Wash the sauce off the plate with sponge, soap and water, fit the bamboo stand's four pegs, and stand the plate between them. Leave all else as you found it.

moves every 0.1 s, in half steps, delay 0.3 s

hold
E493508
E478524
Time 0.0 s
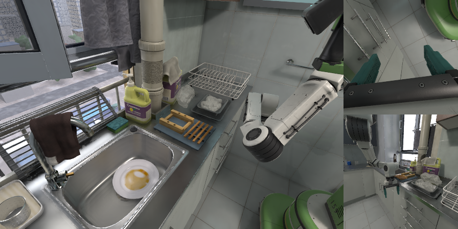C535 R626655434508599513560506420094e581596354

E465537
E467535
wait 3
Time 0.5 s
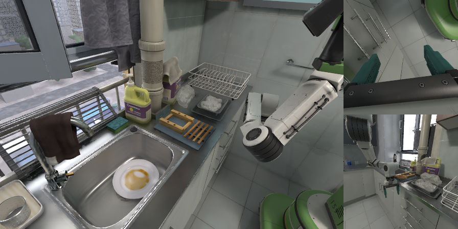C535 R626655434508599513560506421094e581596354

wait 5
R503500500
R509502498500500497500
R514504499e514512492
R519506499501500494500e522516489
R527506500501500492500e526518488
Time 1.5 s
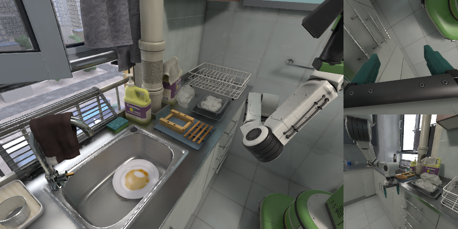C535 R626655434508599513560506421094e581596354

R533508501503500490500e530522487
R538508504503498490500e538526487
R545508507503498488500e543530488
R549506509505500486500e549532489
R554504515506500485500e554534490
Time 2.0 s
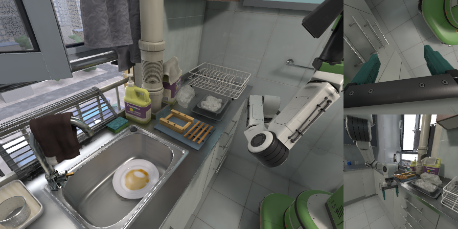C535 R632657434513598515561504421094e586600351

R558500522509500486500e560536493
R562498526509500486500e563538498
R563494535511500484500e570540503
R565488544515502484500e573540508
R563480555518502484500e575540514
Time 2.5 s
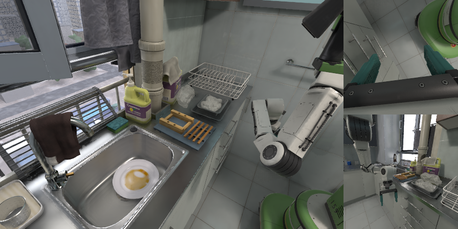C535 R645658437525595520561500421094e600609349

R562474564521500485500e577540523
R558466572523500488500e575538531
R552458581526500491500e574536540
R543450592528502491500e571534549
R534442597531502492500e566532558
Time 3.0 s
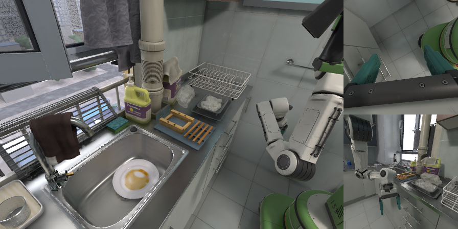C535 R662654450538587533561503421094e619620352

R525434601534500495500e560530565
R514426606536500501500e552524574
R501418609538500504500e543520582
R495402611540500507500e532516591
R495382611544500509500e519512600
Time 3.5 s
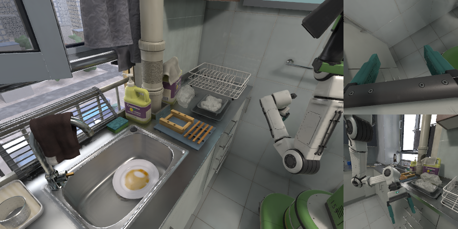C535 R672640474544572553561520423094e637629366

R496362605548502512500e505506608
R493354595550502513500e491500609
R486350582549502516500e477492607
R481354569548502522500e463486602
R476362558547500527500e450480594
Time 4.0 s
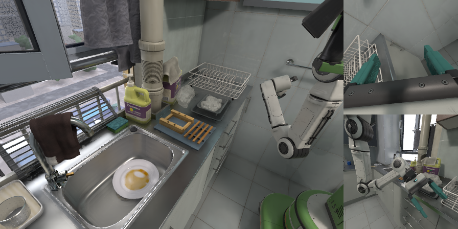C535 R672612503540550577557551436094e644633392

R475370546544500529500e440474587
R475380533542500533500e430468577
R475394523537500537500e420462567
R475410516534498539500e413458554
R474426512531498542500e409454542
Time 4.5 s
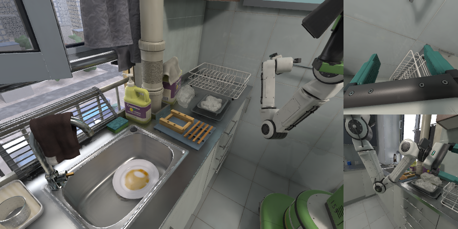C535 R667575521534522592542584465094e633629418

R475442506527498543500e405450530
R475458503522498543500e403446520
R473474500519498546500e403444507
R472490499515496546500e406442497
R469502498511496544500e409440488
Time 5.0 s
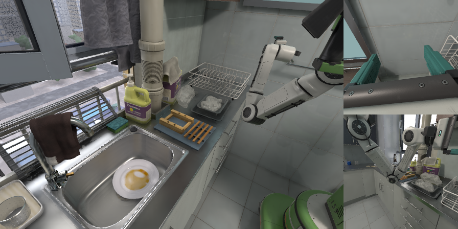C535 R660553525528505596507600493094e610617432

R468514497507496542500e413440480
R462524496504496542500e419440471
R459530495500496540500e425440466
R455538493497496537500e431440461
R454542492496496535500e437444459
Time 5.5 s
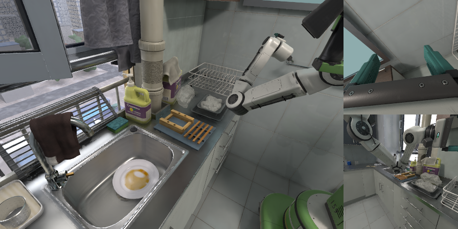C535 R652551525523503597466594505094e586602431

R452544488495496534500e445446456
R450546487493496530500e452448456
R452546486491496529500e458450457
R454544485491496524500e465454459
R455540483491496522500e470458463
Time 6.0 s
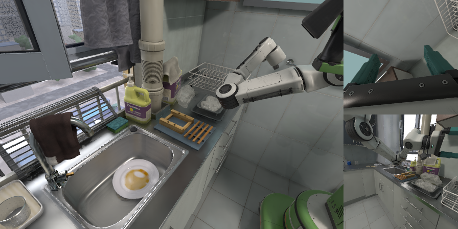C535 R640561523517512598436577502094e568587420

R458538484491496519500e474462465
R464534485492496516500
R466528485494498515500
R473524487494498512500e486474478
R480518490494498509500
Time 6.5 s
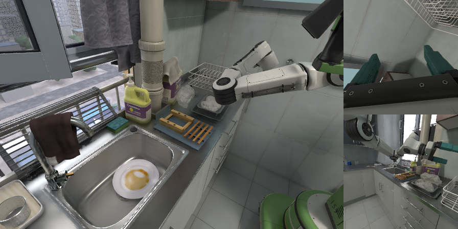C535 R628573519510522597421561494094e559576409

R487512492496498505500
R491506494497500502500
R496502498498500501500
hold
hold
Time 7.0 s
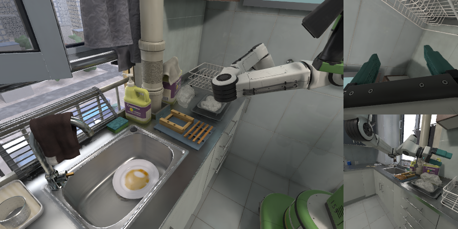C535 R621578516505527596416553490094e557571403

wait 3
R500500500
R494500499501500504500
R486502498499498508500e497498492
R478504494498498514500e499502486
R470506493497498517500e497500480
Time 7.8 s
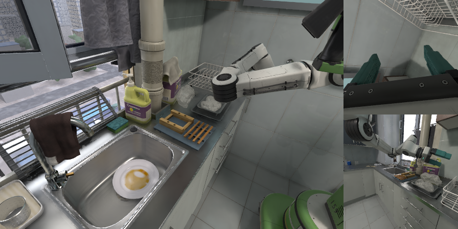C535 R621579516505528596415552489094e556570403

R463508490498498521500e497498472
R456510488497498527500e497496470
R449510485495496531500e497496465
R444512482493496535500e497496462
R438514476493496538500e499498456
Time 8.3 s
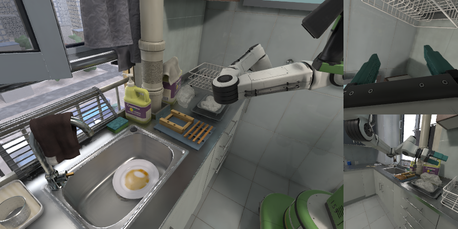C535 R613580514499530595408538487094e556570399

R430516472490496540500e499494451
R427516469487496542500e499494448
R424516464485498546500e504494445
R419518458483498547500e506496438
R417520452480498550500e509496438
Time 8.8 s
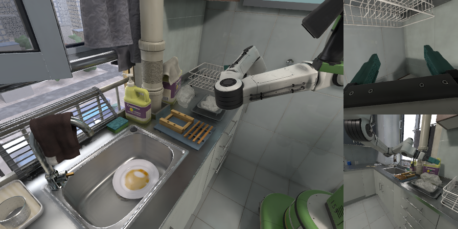C535 R597584508485534593402505483094e555569388

R415522446476498552500e511494437
R416520440474498552500e514492438
R416520433471500551500e519494431
R416522427465500551500e520494430
R417522422462500550500e524494432
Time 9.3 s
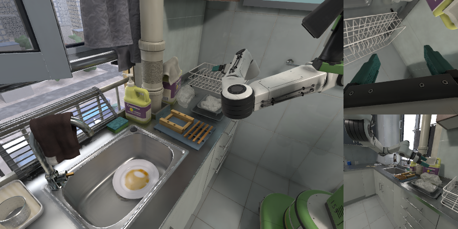C535 R575589495467539586411458485094e557567372

R422522418461502549500e528494434
R425522412457504547500e532494432
R428524406453504545500e534494432
R433522403452504543500e537492433
R439522401453506540500e541490437
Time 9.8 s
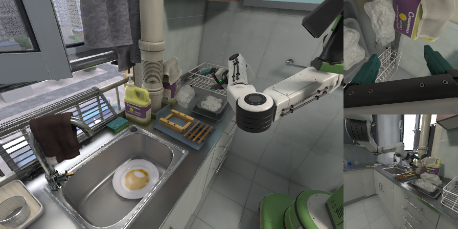C535 R553595475448546572439421507094e563565353

R446522400452506536500e544494438
R452520398449506532500e546498441
R458520397449508528500e547492445
R464520397449508525500e548492447
R469518401451508521500e549494452
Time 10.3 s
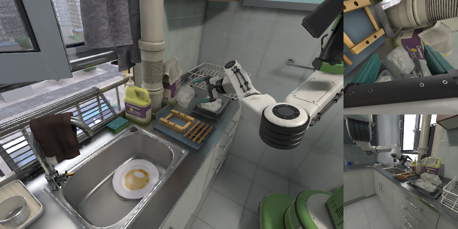C535 R537601449434552554471416546094e574563336

R476516403451508518500e548496457
R480516405452510516500e549496459
R485516409454510512500e549496462
R490516413457508509500e545494467
R495514419460508507500e543494471
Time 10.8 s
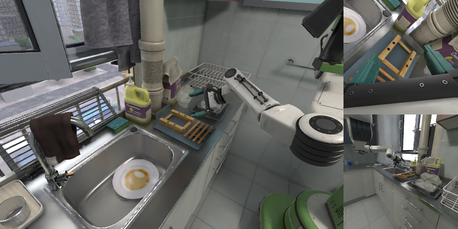C535 R529606422426558534491441581094e587561322

R497512425464508505500e541496475
R497510432466508505500e537496480
R500510440470506503500e533496481
R502508446474506502500e531496485
R503508453477506499500e528498487
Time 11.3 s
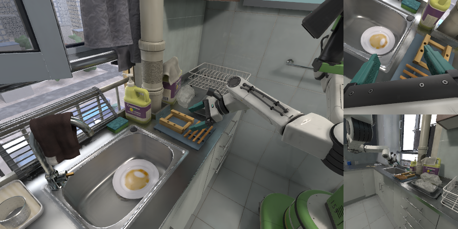C535 R527610400424562518502474597094e599560313

R504506462480504500500e520498490
R503504470486502501500e517500493
R503502478490502500500e514500495
R502502486494502499500e509498496
R501500494497502500500e504500499
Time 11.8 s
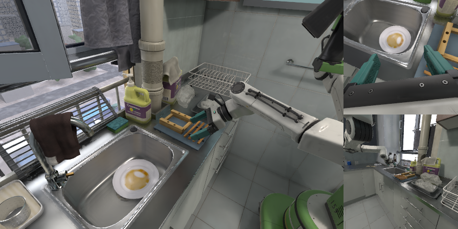C535 R527612388423564508507496600094e607559309

hold
R500500500
hold
hold
hold
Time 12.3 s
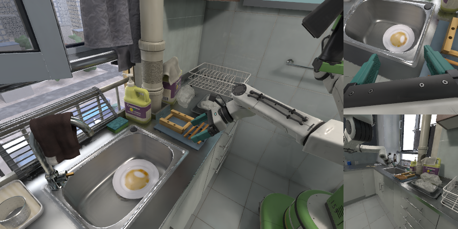C535 R527613385424564507509500600094e609559308

B503501500
B509504501
B516507502
B521509502
B526511502
B531514503
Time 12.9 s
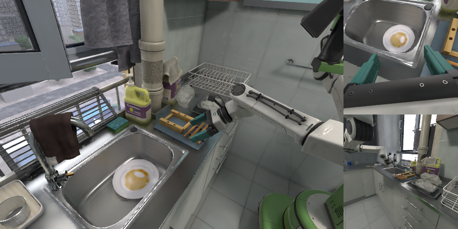C535 R526613385424564507508500600094e607559308

B535516504
B537516504
B539517504
B540518504
B540518504
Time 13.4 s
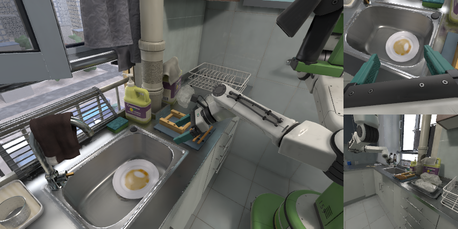C535 R508613382424564506507500600094e591559306

B539517503
B537515503
B533514503
B529513503
B524511503
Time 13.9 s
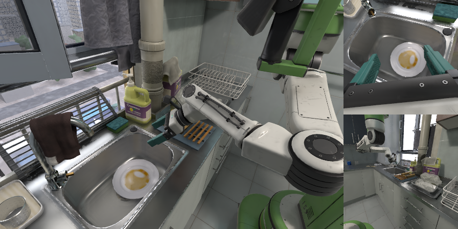C535 R484613378424564505506500600094e568559303

B519508502
B513505501
B506503501
hold
hold
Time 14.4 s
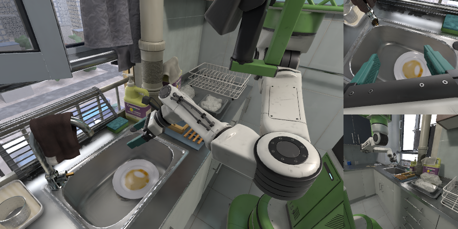C535 R468613375424564504505500600094e552559301

hold
hold
R499500498502498499460
R490508492510494500460
R480516485522488500460
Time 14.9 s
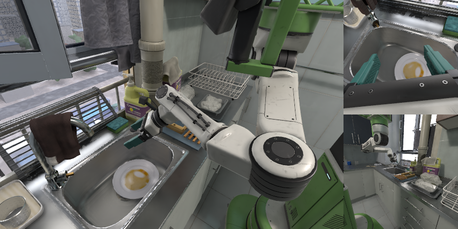C535 R466613374423564504505500600094e550559300

R465528473538478499500
R455536466550470499500
R450540462556466501460
R449540460558466499460
R446542459559464498460e530574526
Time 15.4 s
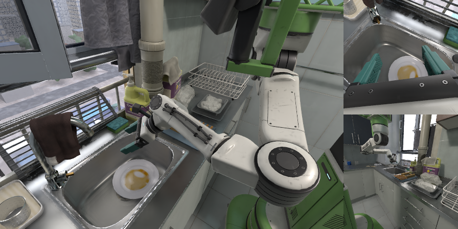C535 R460617370423564507492479598082e554565300

R445544455560464500460
R445542458560464500460
R446540457558464499460
R449540460555466499500
R449540460553468500500
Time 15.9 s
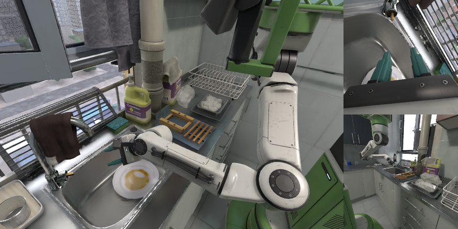C535 R446629359420558515464434566037e563583306

R447542468546472500500
R445544479534478501500
R444546497519488499500
R444546507
R446532513e435492522
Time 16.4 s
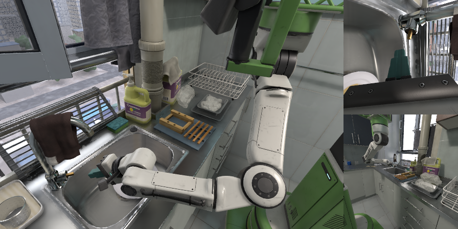C535 R432640349416551518451414516000e560594313

R446516513e440488522
R450504512
R459498511
R475492505
R489488502
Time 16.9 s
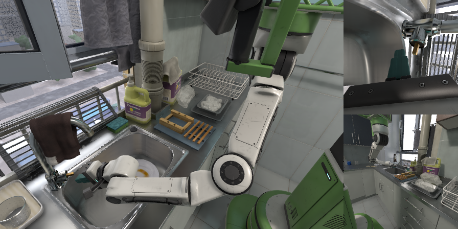C535 R417648351415550517451414510000e544593319

R496486501
R498482501
R498482501
hold
hold
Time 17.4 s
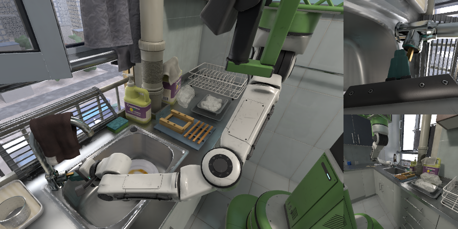C535 R412647352416551517450414510000e537590321

hold
hold
hold
hold
hold
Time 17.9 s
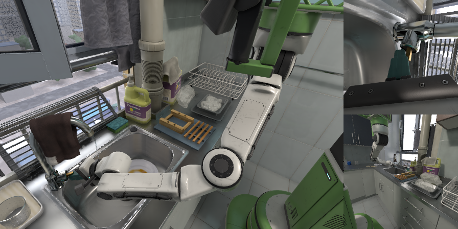C535 R412646352416551517450414510000e537590321

hold
hold
hold
hold
hold
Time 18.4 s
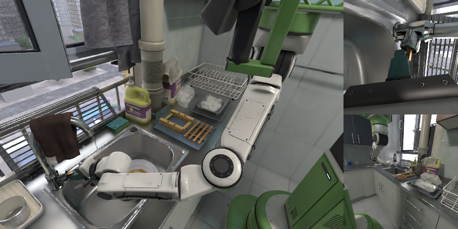C535 R413646352416551517450414510000e538590321

hold
hold
hold
hold
hold
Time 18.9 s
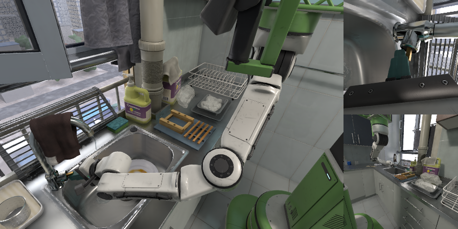C535 R413646352416551517450414510000e538590321

hold
hold
hold
hold
hold
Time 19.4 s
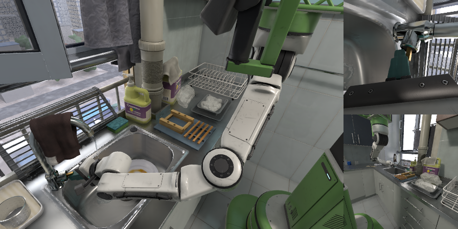C535 R413646352416551517450414510000e538590321

hold
hold
hold
hold
hold
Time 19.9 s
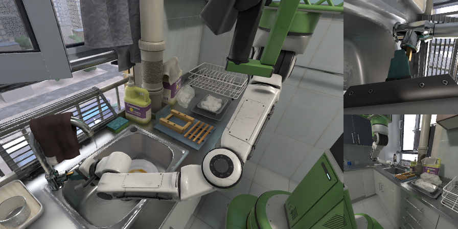C535 R413646352416551517450414510000e538590321

hold
hold
hold
hold
hold
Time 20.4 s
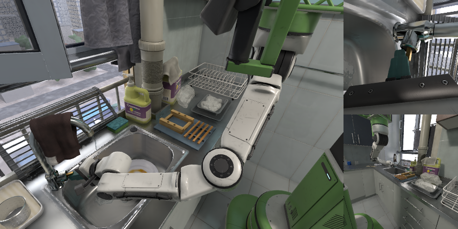C535 R413646352416551517450414510000e538590321

hold
hold
hold
hold
hold
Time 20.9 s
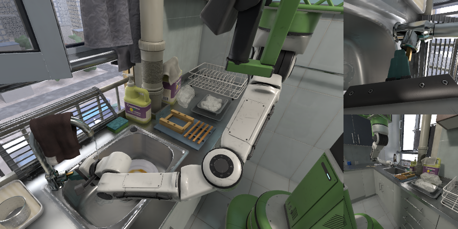C535 R413646352416551517450414510000e538590321

hold
hold
hold
hold
hold
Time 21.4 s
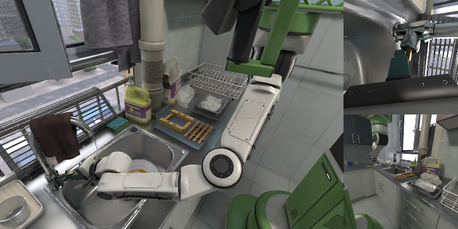C535 R413646352416551517450414510000e538590321

hold
R498494501
R500498500
R507500500
R518502498
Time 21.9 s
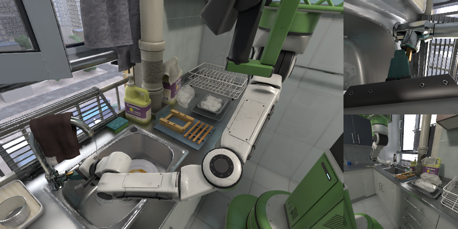C535 R413646352416551517450414510000e538590321

R536502492
R553502488
R563486486
R570468486
R581446484
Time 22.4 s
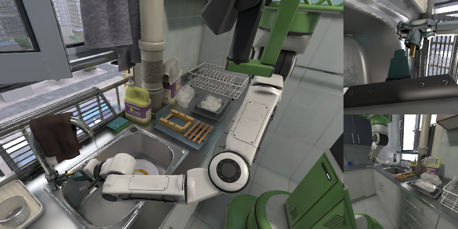C535 R418647351415550517451414510000e542591320

R589430485
R586428492498502497500
R577436506494502492520
R559452530486504480500e524490489
R543468553478506471500e476482492
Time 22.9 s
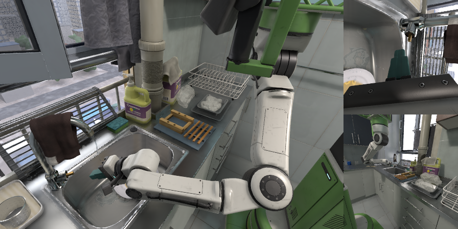C535 R438634347415550517451414510000e564595313

R527484576471506464500
R516496588467506459500
R510502597464506454500
R512500599463506453500
R512498596464506454500
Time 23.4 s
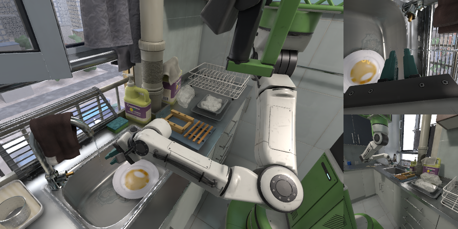C535 R450625359429570509434430527020e566591310

R510498593466506458500
R503500597472506459500
R496502604482508459500
R484504608496508462500
R472506608509508467500
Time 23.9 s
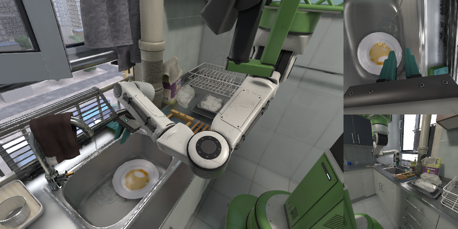C535 R453625384462592486416472547020e526577321

R460510615517506472500
R453514616522504475500
R454516606521504481500
R459514586514502488500
R467512559508502494500
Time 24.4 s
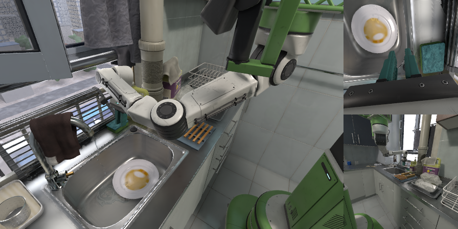C535 R446627413492599490415498552020e502573350

R476508536
R487504516
hold
hold
R499500498
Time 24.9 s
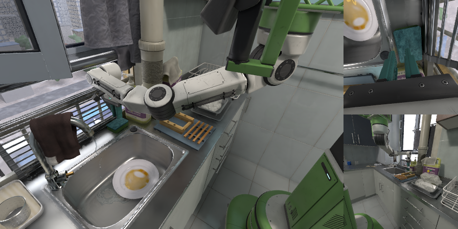C535 R437630431501600500416501554020e496572372

hold
hold
hold
hold
R495514506
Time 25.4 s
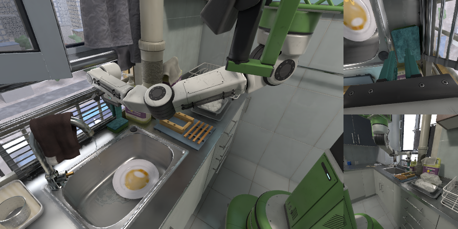C535 R437631431500600500416500554020e495571373

R486530515500498500500
R479546522
R479552522501498502500
R486550515
R495540506
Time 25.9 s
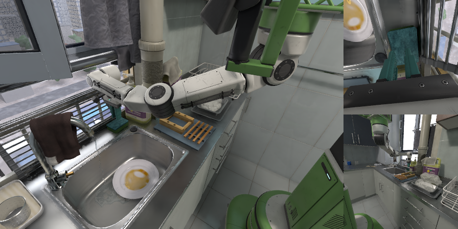C535 R435635433500600500415500553020e495572375

R499530503e501504509
R502520499
R512516492
R523514487
R529512483
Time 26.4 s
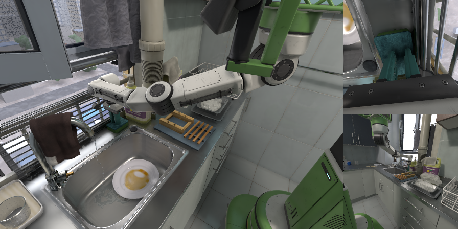C535 R432645436500600500415500552020e495574383

R533510480
R531510481
R528508484
R520500486
R513492491498500497540
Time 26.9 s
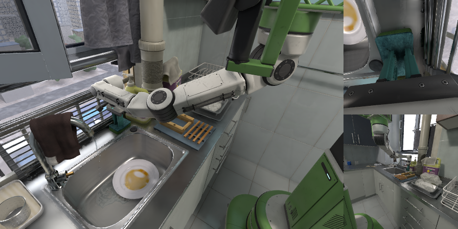C535 R437646433499600501415498552020e497577376

R507482495498500497540
R502472499499500498540
R497468502499498498540
R495472503499500498540
R498484504500500500540
